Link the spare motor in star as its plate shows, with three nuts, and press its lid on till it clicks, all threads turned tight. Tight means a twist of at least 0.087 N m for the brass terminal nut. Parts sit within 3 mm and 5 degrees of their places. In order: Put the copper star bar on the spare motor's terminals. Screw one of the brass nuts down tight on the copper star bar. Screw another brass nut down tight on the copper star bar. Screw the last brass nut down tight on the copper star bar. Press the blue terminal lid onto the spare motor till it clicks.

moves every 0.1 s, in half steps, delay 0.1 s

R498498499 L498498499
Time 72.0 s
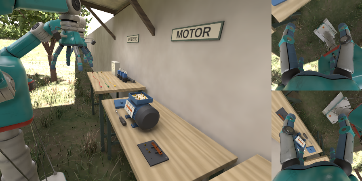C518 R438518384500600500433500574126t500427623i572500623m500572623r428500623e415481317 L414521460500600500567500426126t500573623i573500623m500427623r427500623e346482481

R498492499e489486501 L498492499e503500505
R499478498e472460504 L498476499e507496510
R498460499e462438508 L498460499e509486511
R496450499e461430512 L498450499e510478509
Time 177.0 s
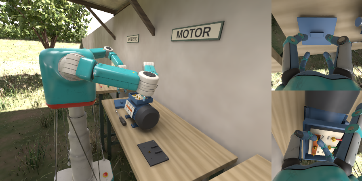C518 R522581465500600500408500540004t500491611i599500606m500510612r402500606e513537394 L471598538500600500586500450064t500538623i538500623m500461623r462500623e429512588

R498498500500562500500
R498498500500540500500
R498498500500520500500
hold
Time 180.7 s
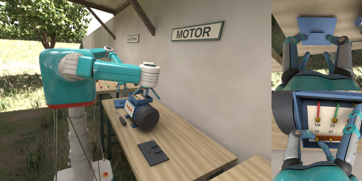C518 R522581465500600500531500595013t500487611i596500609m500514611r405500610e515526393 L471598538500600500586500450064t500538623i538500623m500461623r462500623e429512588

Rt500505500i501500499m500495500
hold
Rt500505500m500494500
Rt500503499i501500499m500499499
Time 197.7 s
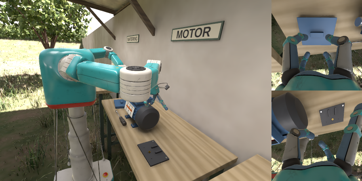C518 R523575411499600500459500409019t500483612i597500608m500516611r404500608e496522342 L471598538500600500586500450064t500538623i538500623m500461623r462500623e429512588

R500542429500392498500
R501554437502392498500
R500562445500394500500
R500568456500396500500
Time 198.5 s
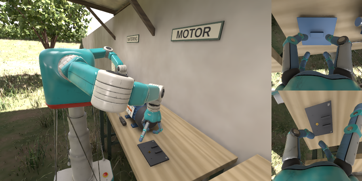C518 R524602388500600500590500457019t500483612i597500608m500516611r403500608e486527331 L471598538500600500586500450064t500538623i538500623m500461623r462500623e429512588

R497580490500416500500
R499570494500426498500
R498556498500438498500
R498538500500462500500
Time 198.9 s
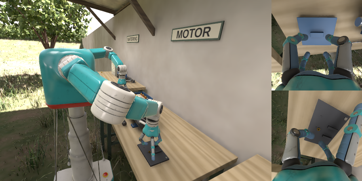C518 R524619386500600500599500516019t500483612i597500608m500516611r403500608e486535333 L471598538500600500586500450064t500538623i538500623m500461623r462500623e429512588

R498522500
R500508500
hold
hold
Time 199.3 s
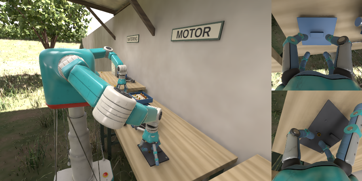C518 R524624386500600500596500527019t500483612i597500608m500516611r403500608e487537334 L471598538500600500586500450064t500538623i538500623m500461623r462500623e429512588

R501504506500510500500
R503514510500520500500
R503520507
R500518500
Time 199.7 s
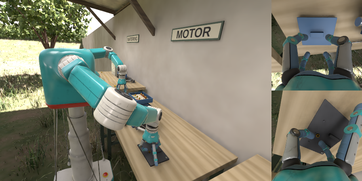C518 R525627388500600500598500518019t500483612i597500608m500516611r403500608e487540335 L471598538500600500586500450064t500538623i538500623m500461623r462500623e429512588

R498514500
R498510500500502498500
hold
R500500498500500500500
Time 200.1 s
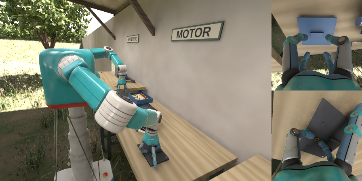C518 R524629388501600500599499517019t500483611i597500608m500516611r403500608e487542336 L471598538500600500586500450064t500538623i538500623m500461623r462500623e429512588

R500500498t500501500
Rm500500501
Rm500497501
Rt500500499m500496501
Rm500495500
Rm500495500
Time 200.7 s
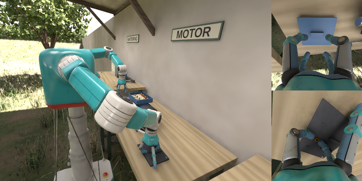C518 R524629388501600500598500518016t500483611i597500608m500513611r403500608e487542336 L471598538500600500586500450064t500538623i538500623m500461623r462500623e429512588

Rm500495500
Rm500495500
Rm500495500
Rm500497500
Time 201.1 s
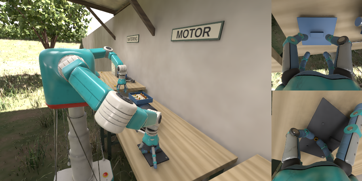C518 R525629388501600500598500517011t500483611i597500608m500508611r403500608e487542336 L471598538500600500586500450064t500538623i538500623m500461623r462500623e429512588

Rt500504498i499500501m500495496r501500501
Ri497500502m500496496r502500502
Rt500505498i497500503m500495496r503500503
Rt500506498i497500503r503500503
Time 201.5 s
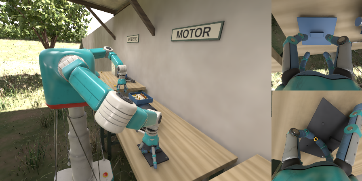C518 R524629388500600500598500517009t500483611i594500610m500506609r405500610e487542336 L471598538500600500586500450064t500538623i538500623m500461623r462500623e429512588

Rt500506497i495500504r503500503
Rt500507496i497500502m500495498
Ri498500502m500494497r502500502
R500498500t500508495m500493497r502500501
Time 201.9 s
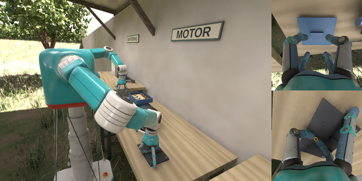C518 R524629388500600500598500517008t500484611i589500615m500506609r408500612e487541336 L471598538500600500586500450064t500538623i538500623m500461623r462500623e429512588

Ri502500499m500493496
Rt500509494i501500499m500492496r502500501
Rt500510493
Rt500510492i499500501m500491495r498500499
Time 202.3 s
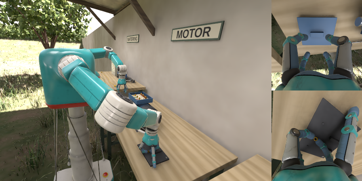C518 R524629388500600500598500517008t500484611i589500614m500505609r414500617e487541336 L471598538500600500586500450064t500538623i538500623m500461623r462500623e429512588

Rt500511492i497500502r498500498
Rt500512491m500490495r498500498
Rt500512490m500490494r499500500
Rt500513490i497500502m500489494r504500503
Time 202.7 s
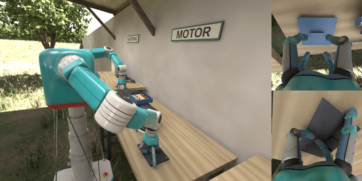C518 R524629388500600500598500517008t500484612i587500616m500505609r412500615e487541336 L471598538500600500586500450064t500538623i538500623m500461623r462500623e429512588

Rt500513489i497500502m500489493r506500504
Rt500514488i496500502m500488493r505500503
Ri497500502m500488492r502500501
Rt500515487i496500502m500487492r502500501
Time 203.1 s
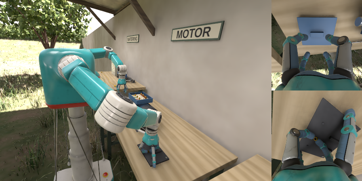C518 R524629388500600500598500518007t500484612i585500617m500505609r417500619e487541336 L471598538500600500586500450064t500538623i538500623m500461623r462500623e429512588

Rt500516486i495500503r503500502
hold
Ri495500503
Rt500516485r502500501
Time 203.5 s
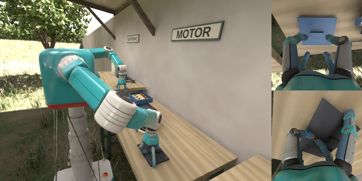C518 R524629388500600500598500518007t500484612i584500618m500505609r418500619e487541336 L471598538500600500586500450064t500538623i538500623m500461623r462500623e429512588

Rr501500500
Rm500488493
Rr502500501
Rr504500502
Rt500516484r505500502
Rr504500502
Rm500488494r505500502
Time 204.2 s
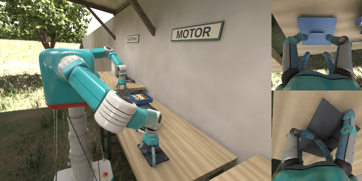C518 R524629388500600500598500518007t500484612i584500618m500505609r419500619e487541336 L471598538500600500586500450064t500538623i538500623m500461623r462500623e429512588

Rr506500503
hold
Rm500488494
hold
Rt500516483
Rm500489494
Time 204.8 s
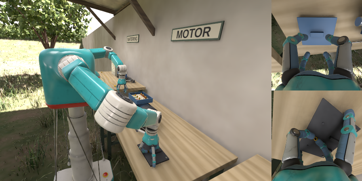C518 R524629388500600500598500518007t500484612i584500618m500505609r419500619e487541336 L471598538500600500586500450064t500538623i538500623m500461623r462500623e429512588

hold
Rm500489495
hold
hold
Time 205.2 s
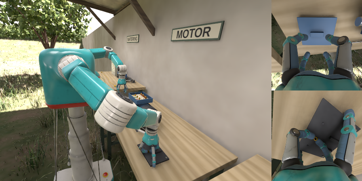C518 R524629388500600500598500518007t500484612i584500618m500505609r419500619e487541336 L471598538500600500586500450064t500538623i538500623m500461623r462500623e429512588

Rt500516483
Rm500489495
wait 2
Rm500489496
Rm500490496
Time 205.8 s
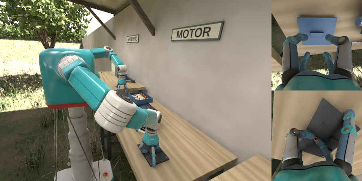C518 R524629388500600500598500518007t500484611i584500618m500505610r419500619e487541336 L471598538500600500586500450064t500538623i538500623m500461623r462500623e429512588

Rt500516482
Rm500489495
R500498500
Rt500508496m500482484
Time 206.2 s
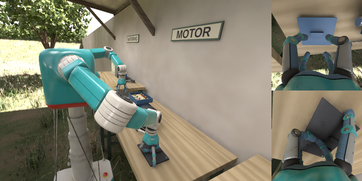C518 R525628388501600500598499518000t500497597i584500618m500502609r420500620e488541336 L471598538500600500586500450064t500538623i538500623m500461623r462500623e429512588

Rt500500508r505500502
Rt500498511i496500502m500488489r504500502
Rt500498509m500487487
R500498500t500499507m500485484
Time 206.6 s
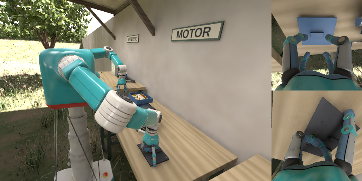C518 R525629388501600500598499518000t500500599i584500618m500499610r420500619e487541336 L471598538500600500586500450064t500538623i538500623m500461623r462500623e429512588

Rt500500505i495500503m500484482
Rt500500505i494500503r505500502
R498498500
Ri496500502r504500502
Rt500498506i497500502m500487485r502500501
Rt500491509i504500497m500499494r497500498
Rt500485511i507500495m500512499r491500495
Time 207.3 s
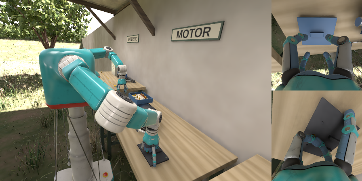C518 R525629388500600500598500518000t500500600i585500617m500501611r419500619e488541336 L471598538500600500586500450064t500538623i538500623m500461623r462500623e429512588

Rt500483511i508500495m500516500r485500490
Ri509500494r487500491
Rt500493504i507500494
Rt500497502m500504501r496500497
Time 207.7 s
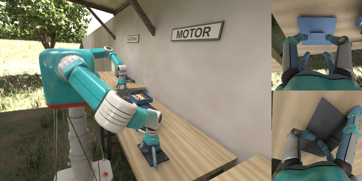C518 R525628388500600500598500517015t500486609i594500610m500515611r406500610e488541336 L471598538500600500586500450064t500538623i538500623m500461623r462500623e429512588

Rt500497502
Ri503500497
Rt500497502
R498496500t500497503i503500497
R496490497
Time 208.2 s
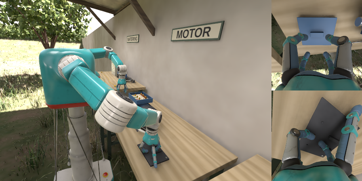C518 R525628388500600500598500517018t500484610i593500611m500516611r405500609e488541336 L471598538500600500586500450064t500538623i538500623m500461623r462500623e429512588

R496488497500508500500i503500497
R498490500500518500500
R498488502500542500500t500501499
R498484502500570500500
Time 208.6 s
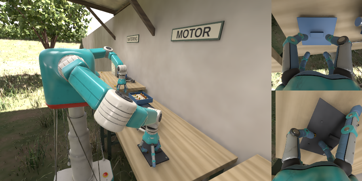C518 R524626388500600500600500501020t500482612i593500612m500516611r405500609e487540335 L471598538500600500586500450064t500538623i538500623m500461623r462500623e429512588

R494482499502586500500
R492486499502594500500t500501499
R492490501500592500500
R494494501500584502500
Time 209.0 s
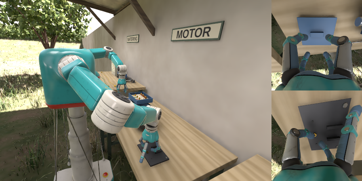C518 R523624388500600500574500432019t500484611i593500612m500516611r405500609e485540333 L471598538500600500586500450064t500538623i538500623m500461623r462500623e429512588

R496496499500560500500
R496496499500528500500
R498496500
hold
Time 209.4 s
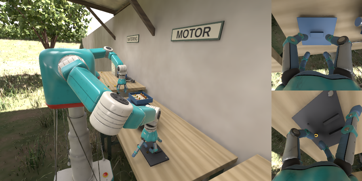C518 R523623388500600500559500419019t500484611i593500612m500516611r405500609e485541333 L471598538500600500586500450064t500538623i538500623m500461623r462500623e429512588

R500498500
hold
hold
R500500500
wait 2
R498498500
